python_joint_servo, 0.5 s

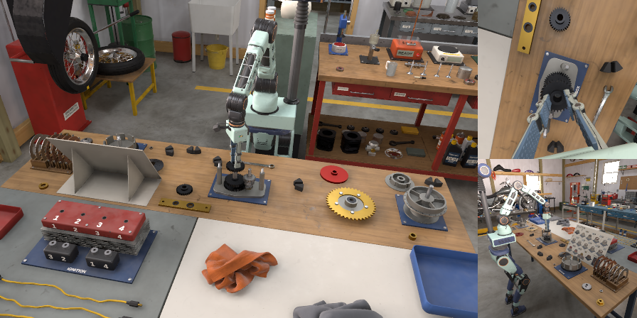R joints 1 26 -10 104 5 50 46, 500 -72 163, 0 0 -100, -86 -52 0, 33. Torso joints 376. Base. Camera 1812 138 1111, -81 -12 -58, -17 99 3
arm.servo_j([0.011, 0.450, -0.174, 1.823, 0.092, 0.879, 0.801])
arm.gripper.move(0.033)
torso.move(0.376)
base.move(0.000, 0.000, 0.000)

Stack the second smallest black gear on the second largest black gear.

arm.servo_j([0.018, 0.460, -0.171, 1.821, 0.100, 0.878, 0.792])
arm.gripper.move(0.000)
